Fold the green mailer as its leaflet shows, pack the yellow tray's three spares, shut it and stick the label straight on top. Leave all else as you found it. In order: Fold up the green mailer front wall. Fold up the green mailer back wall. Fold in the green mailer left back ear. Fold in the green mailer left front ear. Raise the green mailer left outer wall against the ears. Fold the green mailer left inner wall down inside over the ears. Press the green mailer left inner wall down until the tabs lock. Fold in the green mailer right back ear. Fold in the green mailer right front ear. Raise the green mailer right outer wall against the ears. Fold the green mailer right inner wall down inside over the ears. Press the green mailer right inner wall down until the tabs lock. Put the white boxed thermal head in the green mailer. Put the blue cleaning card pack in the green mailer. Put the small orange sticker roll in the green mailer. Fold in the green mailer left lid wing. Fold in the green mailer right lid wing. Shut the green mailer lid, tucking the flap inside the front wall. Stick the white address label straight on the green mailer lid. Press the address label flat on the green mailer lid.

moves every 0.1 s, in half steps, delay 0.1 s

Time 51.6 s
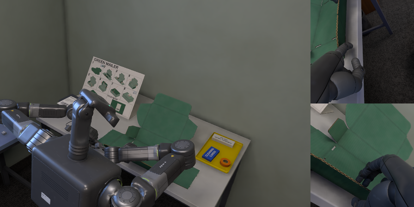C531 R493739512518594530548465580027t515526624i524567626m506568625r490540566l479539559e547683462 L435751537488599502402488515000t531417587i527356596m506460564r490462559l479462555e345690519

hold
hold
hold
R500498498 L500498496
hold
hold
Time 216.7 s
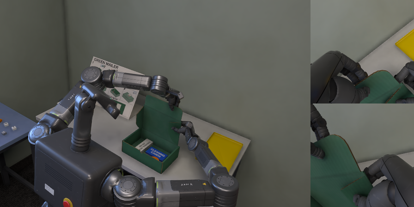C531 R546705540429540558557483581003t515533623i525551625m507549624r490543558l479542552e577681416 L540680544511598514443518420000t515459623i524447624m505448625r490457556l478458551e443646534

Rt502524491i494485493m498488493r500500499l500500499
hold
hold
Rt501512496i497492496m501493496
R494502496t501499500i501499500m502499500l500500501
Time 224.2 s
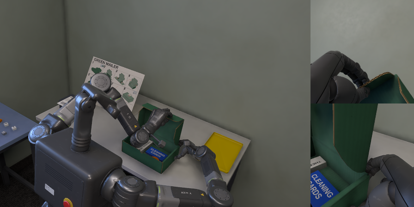C531 R553740531444579525513479597058t515511625i524584625m507583625r490540566l479539559e577700419 L536690538552541575477591466000t515460624i523447624m507447625r490457556l478458551e451651532

L494510496489500509500t501500500i501500500m500501500
L491512493483500513500t500501500i500499500m500499500
L491514493479500514500t500501500i500499500m500499500
Ri500497499 L494518494477502514500t500501500i500498500m500499500
L496522498477502516500t500502499i500498499m500499499
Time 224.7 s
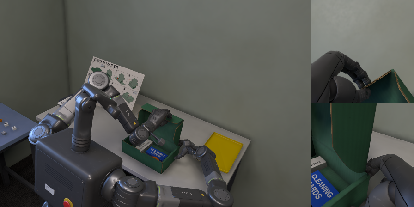C531 R553740531444579525513479597058t515511625i524584626m507583625r490540566l479539559e577700419 L535692536548553570470585456004t515463625i523444625m507443626r490457556l478458551e449650533

L496526500479500516500t500507499i500492500m499492499r500502504l501502502
L498532500477500516500t500514498i500485499m499487498r500501504l500501502e494504506
L498526500477500518500t500520499i500479500m499483498r500502507l500501504
L494512498475500518500t500519500i500473498m498479497r500500504l500501503
L492496495473500518500t500511501i499481499m498483498r500500504l501502505
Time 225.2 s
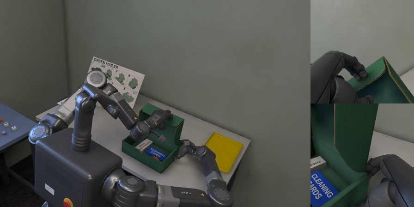C531 R553740531444579525513479597058t515511625i523583625m507583625r490540566l479539559e577700419 L535698536540570559460571443041t515481624i524425625m507424624r490459561l478459554e446650535

R498498498500500500500i501497500 L489482491473498520500i500494501m499488499r500500502l501501504
L489470489473500520500i500504502r500500502l501501504
L491462491473500518500i500507502m500501502r500500502
Ri500496500 L494448500471502512500i500507501m501507502r500500501e470480504
L499430512471504508500i500505500m501509502r500501501e464480507
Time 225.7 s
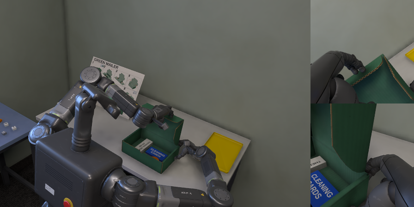C531 R553740531444579525513479597057t515511625i524583625m507583625r490540566l479539559e577700418 L532693533528587541450550429061t515488624i524415626m505410624r490459565l479461559e441647536

L504414524470506504500m501507501e463484509
L506410532470506502500i500501500r500501501e473492508
Ri499499500 L511420539470506502500e485500507
L513446541472504504500m500501500e498506504
Ri499500500 L519486545477502508500e516516503
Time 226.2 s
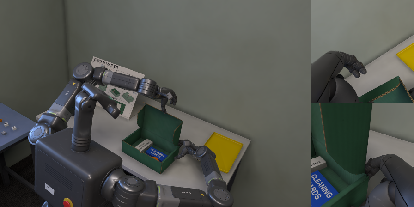C531 R553740531444579525513479597056t515511625i524581625m507583625r490540566l479539559e577700418 L535674539526595516445528421054t515488625i524419626m506418625r490460566l479461560e433644538

L530522550481500510500
Ri500501500 L529534542487500509500
L516524523492500505500
Ri501502500 L500504506
hold
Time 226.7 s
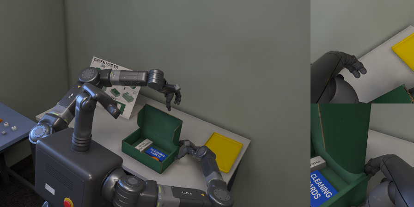C531 R553740531444579525513479597057t515511625i523582625m507583625r490540566l479539559e577700418 L540678547519598503443513419054t515488625i524419626m506419625r490460566l479461560e439649538

Ri500501500
L496502500
R496498500 L494522494
R492498499 L485542483498502502500
L469542462496502504500
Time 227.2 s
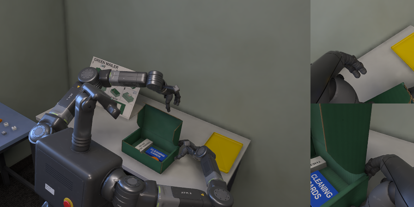C531 R553740531444579525513479597057t515511625i523583625m507583625r490540566l479539559e577700418 L539681547519598503443514419054t515488625i524419626m506419625r490460566l479461560e438650539

R496498498500502500500 L456530445494500504500e477494508
L453528435494500504500
L455534437492500505500
L460544445492500505500
L462550451492500507500t500502500
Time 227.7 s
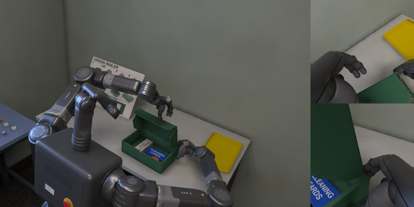C531 R552740531444579525514479597057t515511625i523583625m507583625r490540566l479539559e577700418 L530690533516599498443508419052t515486624i524419626m506419625r490460566l479461560e433650542

L464558455489500509500
L469564456487500509500t500503500
L473562464488500507500e505520508
L478554474
L483542481508500495500
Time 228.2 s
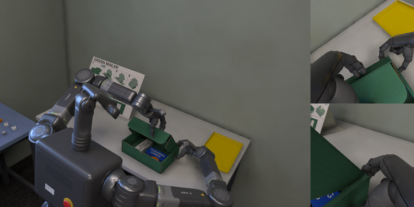C531 R552740531444579525514479597057t515511625i523583625m507583625r490540566l479539559e577700418 L522704522510599490443498418057t515490624i524419626m506418625r490460566l479461560e432654544

L487536485521500486500t500496500i500502500
L491532491531500480500t500490500i500504500m500504500r500500497l500499498
L494534494532500477500l501500497
L496542498531500480500r500500497e522512496
L500546502525500482500r500500497l501500498e528516494
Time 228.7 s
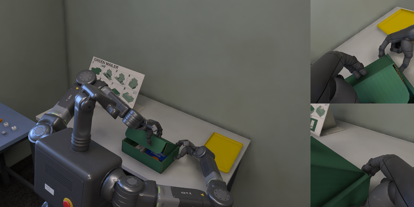C531 R552740531444579525514479597058t515511625i523583625m507583625r490540566l479539559e577700418 L520713520523597509444521420053t515489625i524422626m506420625r490460564l479461557e434656544

L500534504515500489500t500494499m500501500r500500497l500500498
Lt500495499i500500499
R496496498i501498500 L500502502502500498500t500496499i500499499m499500500r500499499l500499499
Ri501497500 Lt500496500i500498500l500499500
Lt500496500r500499501l500500501
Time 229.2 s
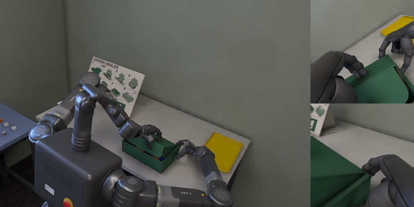C531 R552740531444579525514479597058t515511625i523585625m507583625r490540566l479539559e577700418 L521719520530594518445532423054t515490624i524422625m506420625r490460561l479461555e437658544

Lt501497500r500500502l500500502
Ri500496500 L498508502506498496500m501500500r500500502
L498524500517498489500r500500502l500500502
L493534492523498484500t500497500r500500502
Ri501495500 L489530483521500484500
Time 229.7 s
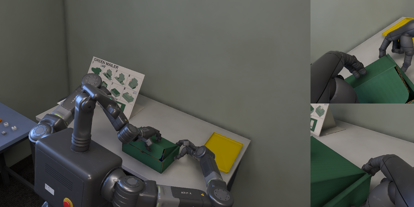C531 R552740531444579525514479597058t515511625i523584625m507583625r490540566l479539559e577700418 L521722520533591524447539425056t516491624i524420625m507419625r490459563l478460557e439659543

L482528475508500493500t500495500
L480530471492500507500t500495500i500502500m500502500r500501500e514510497
Ri500495500 L482534475477500516500t500493500i500505499m499506499r500501499l501500499
L484542479468500523500t500493500i499509499m499511499l501500498
L487544485469500520500i499512500r500501498
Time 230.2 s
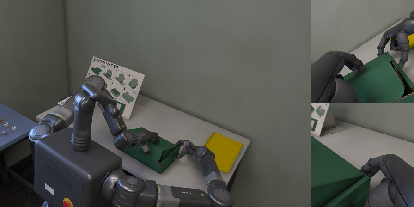C531 R552740531444579525514479597057t515510625i524581625m507583625r490540566l479539559e577699418 L518723516533591524448539424061t515485624i525410625m507407625r490458563l479460557e443661542

Ri499499500 L489546489479502516500
Ri499500500 L491546491r500500499
hold
L491546491485502511500
Ri500501501 Lr500501500
Rt501501500i501501501
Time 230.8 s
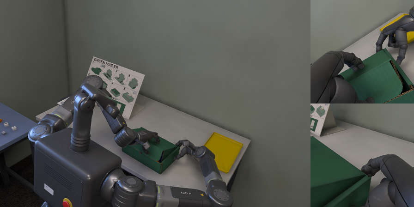C531 R552740530444579525514479597057t514510625i523581625m507583625r490540566l479539559e576700418 L517723515531593520447534422061t516481624i525406624m508402624r490458562l479460556e441661543

Ri501501500
hold
Ri500501499
hold
hold
Rt502501499
hold
hold
hold
hold
Rt501501501
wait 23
L494536494498502504500
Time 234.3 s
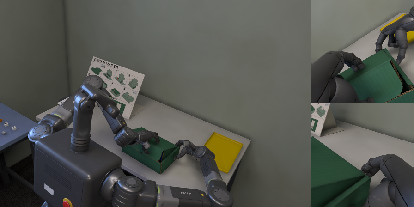C531 R552740530444579525514479597057t515511624i524583625m507583625r490540566l479539559e577700418 L517723515531593520447534422061t516481624i525406624m508402624r490459562l479460556e441661543

L498524500508502495500e516510495
Re502496502 L502514504512502493500e513502493
L505504510508502495500r500500501
Rt500501500 L509496515502502498500
L512492521t500497500i499509500m499510500
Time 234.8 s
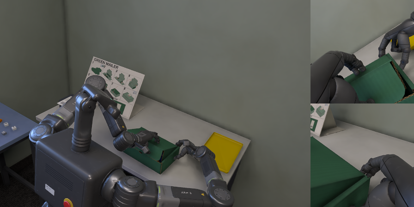C531 R552740531444579525514479597058t515510625i524583625m507583625r490540566l479539559e577699418 L519723517536589529449545427055t515484624i524415625m507413625r490459561l479460556e443661542

L516490527488500507500m500507500
L518490531483498511500
Ri500498500 L514492523485500509500r500500499
L507496513492500505500r500500498l500499499
Rt500499500i500495501 Lt500493500l500499498
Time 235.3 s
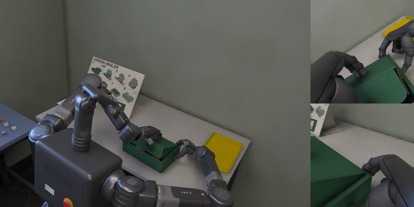C531 R552740531444579525514479597058t515511624i523586625m507583625r490540566l479539559e577699418 L522721521531593521446535423053t515489625i523422625m507419625r490459562l479460556e439660544

Lt500494500i500499500m500501500r500499498
Ri501494500 L500502504t500496500
Ri501494500 L498508502500500498500t500497500r500500501l500500501
Ri501493500 L494516496504502498500m499500500r500501502l500501502e506506500
L492522495500504500500t500497500i500499500r500501503e504506500
Ri500493500 L494522494488502507500t500495499l501501502
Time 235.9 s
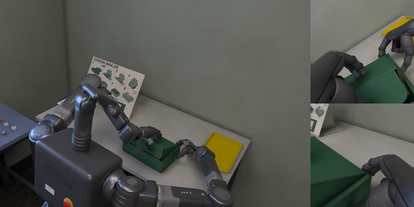C531 R553740531444579526515479597059t515511624i524585626m507583625r490540566l479539559e577699418 L521722521532592521446536424056t515491625i524421625m507419625r490459561l478460555e439661544

Ri500493499 L496516498485500511500t501490499i500503500m500504500l501500500
L498508500r500499499
L498502500496500502500t501492500m500504500r500499498l500499498
Lt500494500r500500497
L500500502t500496500i500499500m500503500r500500498l500499498
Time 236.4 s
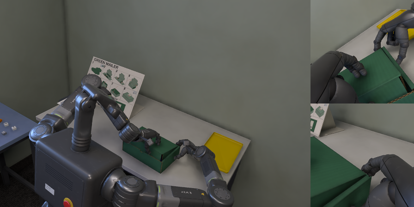C531 R552740531444579525515479597058t515510624i524583625m507583625r490540566l479539559e577699418 L520725520528595515444529422052t515488624i524423625m507418625r490459561l479460556e438661545

L498502500t500498500m500502500l501500500
L491504491500500500500i500498500r500500501
L482510477t500498500r500500502l500501502
Ri500496500 L478516472498500502500t500499500r500500503l500501502
Rt500501500 L480520473494500502500i500498500l500501502
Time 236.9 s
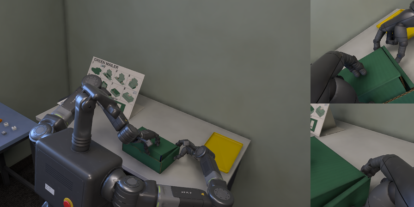C531 R552740531444579525514479597056t515510624i524579625m507583625r490540566l479539559e577699418 L519726518528595515444529422053t515487624i524421625m507416625r490459561l479460555e439662545

Ri500500501 L487516485t500501500i500498500m499502500r500501505l500501504
L494506494i500498500m499502500r500501503l500501502
Rt500501500i500501501 Lm499503500l500500502
Ri500501500 Lr500500501
Ri500502500
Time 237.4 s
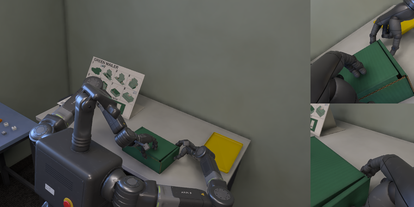C531 R552740531444579525514479597056t515510624i524580626m507583625r490540566l479539559e577699418 L516729514527595513444526422054t515487624i524419625m506418625r491460566l479461559e440664545

L498504500
Ri500502500 L498512498498500502500m500502500e506502498
L496518498
L496518498498500502500m501502500
L496514498
hold
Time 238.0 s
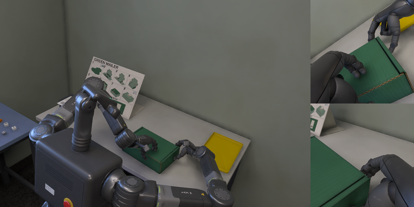C531 R552740531444579525514479597057t515510624i524583626m507583625r490540566l479539559e577699418 L516732514526596512443525422054t515487624i524419625m506418625r491460566l479461559e441665545

L498506498
Lm500503501
hold
Rt501498500i500503500m500503500
R506498502t501492500i500508500m500508500 L498502498
R516498503500502500500t501490500 L498494498498500500500
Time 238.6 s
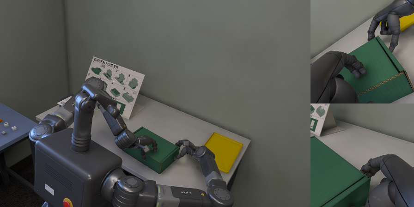C531 R552740531444579525514479597058t515510624i524583626m507583626r490540566l479539559e577699418 L516732514526596513444526422054t515487624i524419625m507418625r491460566l479461559e441665544

R530494504t500493500 L498480498
R540488503t500498500 L498464500500500498500m499503500
R546470500 L496442500m500499500e484464495
R546452498 L496432500e479458494
R536432499 L498434498m500498500e480462496
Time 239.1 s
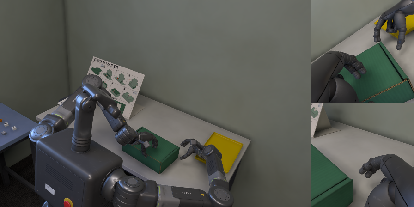C531 R562737531444579526515479597074t515502625i524590626m507591625r490540566l479539559e577700419 L516724514526596513444526422053t515487624i524419625m506420626r491460566l479461559e439661544

R526424498 L498446500e484470495
R514414499 L498462500e488478497
R508410499 L498472500e492488499
R502438500
R498472500
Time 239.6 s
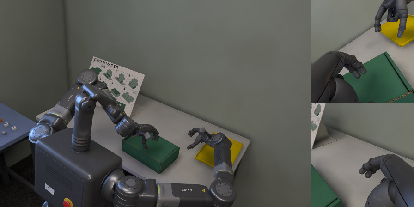C531 R567717531444579526515479597073t515502625i524590626m507591625r490540566l479539559e577692419 L516714514526596512444526422053t515488624i524419625m506419626r491460566l479461559e435654543

L498498500
hold
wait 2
B500500501
B496504510
B488512526
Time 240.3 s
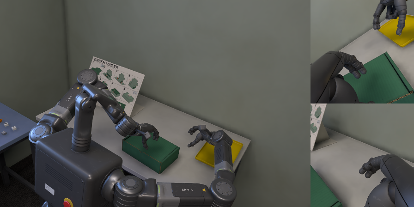C531 R567716531444579525515479597073t515502625i524590626m507591625r490540566l479539559e577691420 L516714514526596513444526421053t515488624i524419625m506419626r491460566l479461559e435654543

B479520544
B473525558
B469528566
B469529566
B472526559
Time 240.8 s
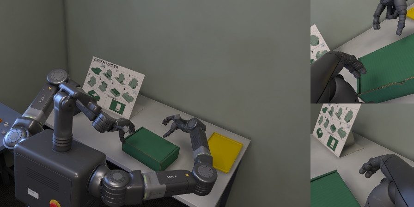C531 R530715548441579515497479598073t515502625i524590626m507591625r490540566l479539559e564690438 L483713522524596517459526412053t515488624i524419625m506419626r491460566l479461559e403654537

B477521549
B485513532
hold
hold
hold
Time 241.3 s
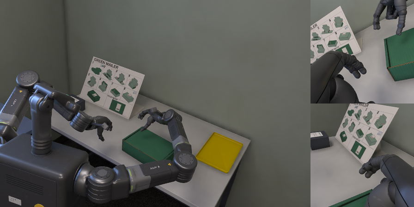C531 R503716555440579507485479597073t515502625i524590626m507591625r490540566l479539559e548691453 L460714524522596520470526408053t515488624i524419625m506419626r491460566l479461559e375654527

hold
hold
hold
hold
hold
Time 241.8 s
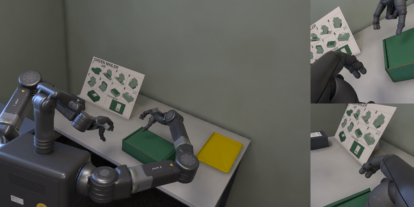C531 R505716555439579508485479597073t515502625i524590626m507591625r490540566l479539559e549691452 L461714524521596520470526408053t515488624i524419625m506419626r491460566l479461559e376654527

hold
hold
hold
R510492473503496488500t500503500i500499500m500497500 L462492527506502498500t500497500i500503500m500504500
R524486450504492476500t500505500i500497500m500495500 L426486558512502497500t500491500i500509500m500510500
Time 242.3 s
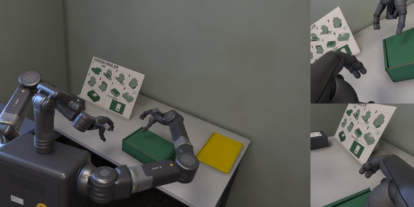C531 R505716556439579507485479597073t515502625i524590626m507591625r490540566l479539559e548691452 L462714524521596520470526408053t515488624i524419625m506419626r491460566l479461559e376654527

R533482437506490469500 L404484576516504495500t500499500i500502500m500502500e368506500
R529484438506490471500t499504500i500497500m500495500 L403486574516504497500t501491499i500504500m500504499r500500499l500500499
R531488439506490473500t499504500i500497500m500495500 L404488576516504497500t500499500i500502500m500503500r499500500l501500500
R530488444504490474500t500504500m500495500 L407492573516504497500t500496500i500505500m500506500
R526488450504490476500t500504500i500497500m500495500 L406494575516504495500t500497500i500505500m500505500l500500501e375540466
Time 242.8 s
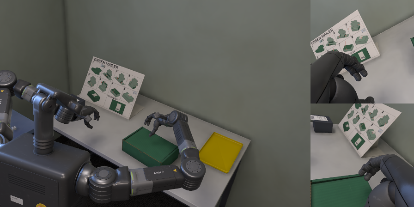C531 R514714541459591508472479594061t515509625i524586626m507583626r490540566l479539560e553687440 L439711543525592531468539414038t515480624i524426626m506427625r490460566l479461559e347657526

R521488456504492478500t500504500i500497500m500495500 L406496575518504495500t500496500i500505500e380536455
R519490460503494482500t500504500i500497500m500495500 L406496575518504495500i500502500m500502500
R515492465503494484500t500504500i500496500m500495500 L405498573518504497500t501487498i499507499m500507498r500500498l501500498
R512492475503496490500t500504500i500496500m500494500 L405496573518504497500t500499500i500501500m501500500r501500500l501500500
R509496481501496492500t500504500i500496500m500494500 L404500576518504497500m500498500
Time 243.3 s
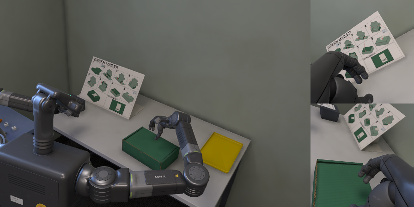C531 R520712531474596509464482591050t515514625i524582626m507576626r490540566l479539560e555685431 L419710560530586542467551420027t515475624i523432625m506433625r490460566l478461560e317668515

R505496490t500504500i500495500m500494500 L406502575520504494500t499505501i501497500m500496501r500500501l500500501e431544439
Rt500504500i500494500m500494500 L410508575520504494500e448540446
R500498498t500504500i500494500m500494500 L410520575520506494500i500499500e458540453
Rt500504500i500493500m500494500 L411532571520506494500
Rt500505500i500493500m500494500 L417542565518504495500
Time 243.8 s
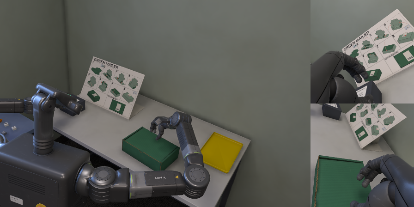C531 R521711529477597509462483591036t515519625i524574626m507567626r490540566l479539559e555685429 L396711580534577554466564431029t515475624i524431625m506431625r490460566l479461560e301679501

Rt500505500i500493500m500494500 L424544558518504495500
Rt500505500i500493500m500494500 L434544551516504495500
Rt500505500i500493500m500494500 L445540542514504497500
Rt500505500i500493500m500494500 L455534538512502497500
Rt500506500i500493500m500494500 L462530529510502497500
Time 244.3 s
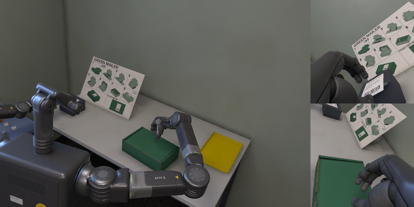C531 R521712529477597509462483591018t515527625i524562626m507557626r490540566l479539559e555685429 L377723596540567563466574443029t515475624i524431625m506431625r490460566l479461560e297690496

Rt500506500i500493500m500494500 L477518516
Rt500506499i500493499 L492506505
Rt500506499i500493499m500498499 L500496498502500500500
Rt500505500
hold
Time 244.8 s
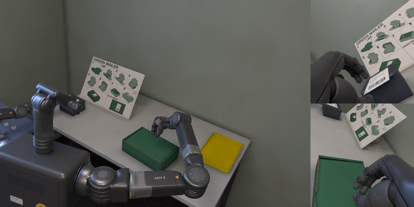C531 R521712529477597509462483591000t515536624i524552625m507550625r490540566l479539560e555685429 L372726599541564565466577445029t515475624i524431625m506431625r490460566l479461560e298695496

Rt500504500
Rt500505500 L502498498
R500498496t499505500 L504498498
Rt500505498i499497499m499497499
Rt501515494i497492497m499493496r500501498l500500498
